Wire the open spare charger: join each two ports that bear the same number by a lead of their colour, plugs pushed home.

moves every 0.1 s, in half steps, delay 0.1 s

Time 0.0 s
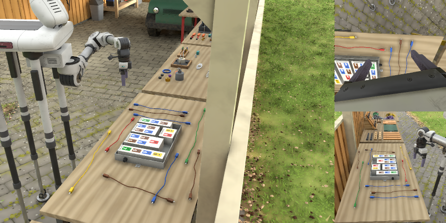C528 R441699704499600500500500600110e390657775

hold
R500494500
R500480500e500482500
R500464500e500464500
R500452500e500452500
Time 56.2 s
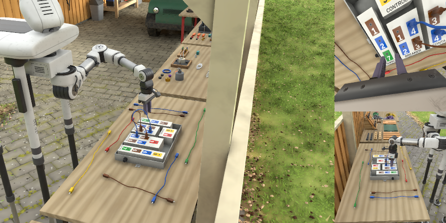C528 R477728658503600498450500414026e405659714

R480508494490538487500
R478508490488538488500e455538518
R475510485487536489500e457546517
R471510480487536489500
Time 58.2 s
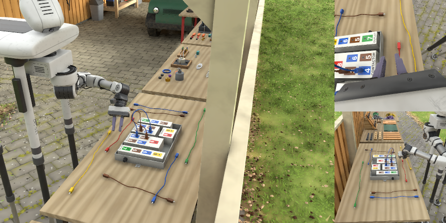C528 R437735618490572431401500515026e376704718

R452538445483524506500
R468558459489514505500e505548481
R483558475497506502500e498536485
R492544486
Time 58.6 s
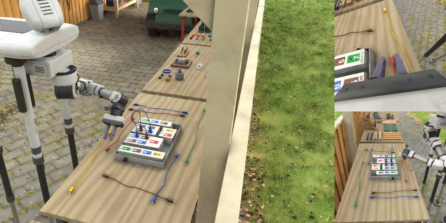C528 R427742607475562425405500531026e378714714

R497524495
R502510499500500500500
hold
hold
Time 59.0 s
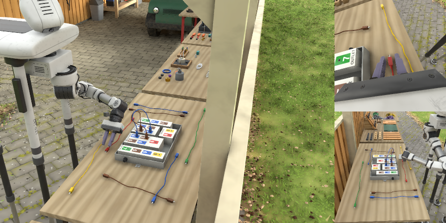C528 R426748605475561425405500532026e377717713

hold
R501512497500498500500
R501526495
R502532492500498500500
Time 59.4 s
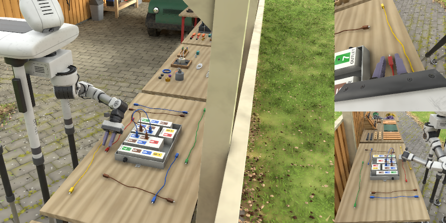C528 R426749605475561425405500532026e377717713

R502530492502498499500
R502520496
hold
hold
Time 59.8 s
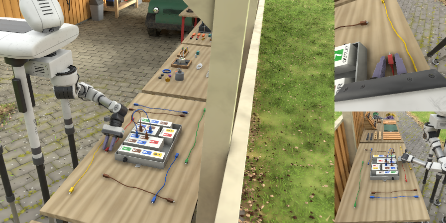C528 R426754603476562425405500531026e377719712

R500500500500500500474
hold
hold
hold
hold
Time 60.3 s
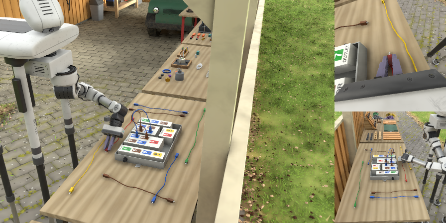C528 R426754604476562425405500531012e377719712

hold
R500498500
R500486500
R500468496
R495450477506506499500e548488501
R490440452511516495500
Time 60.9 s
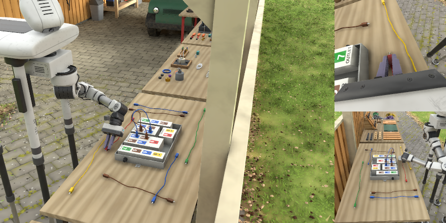C528 R426751603476562425405500531012e378718712

R484454428515524493500
R479478412518528491500
R477490404519530489500
R477490401520530488500e684482406
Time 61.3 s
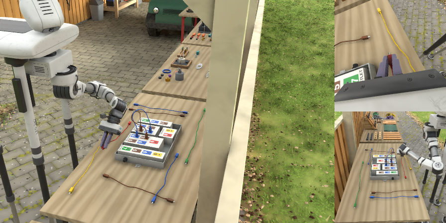C528 R423742591468570436410500544012e404715709

R481482399521526485500e679472382
R481474397521522485500
R484462397520518483500
R485454399520512483500
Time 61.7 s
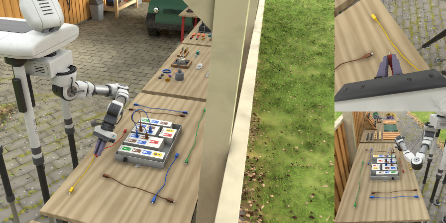C528 R420739572465582454420500560012e440708687

R486444403519508481500
R488440407519504481500
R493434411519500481500
R498432417521496480500
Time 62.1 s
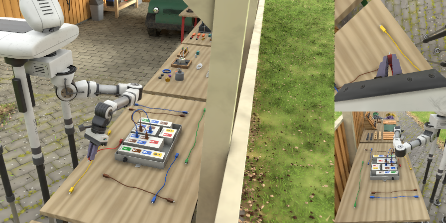C528 R417729552474592469424500565012e462692654

R513434436524492478500
R529444459526490477500
R550460493529488478500
R566474520529488478500
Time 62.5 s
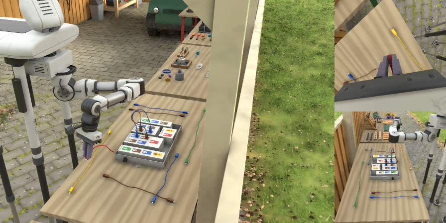C528 R420717539489598485421500562012e465672628

R580490547530486480500
R587502566530484480500e495468526
R590512579529486482500e492458540
R589516581527486483500e488446549
